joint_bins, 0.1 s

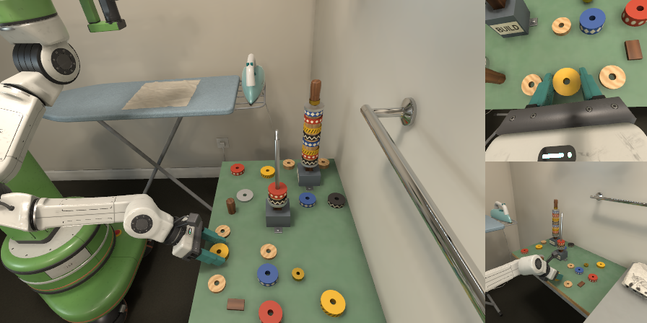R joints 106 63 -125 111 27 -30 -149, 757 -270 20, 71 7 -70, 9 -100 0, 50. Torso joints 385. Base. Camera 904 -669 640, -11 78 -62, 99 7 -9

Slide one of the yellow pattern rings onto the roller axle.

128 134 132 137 132 122 131 110 129 128 128 128
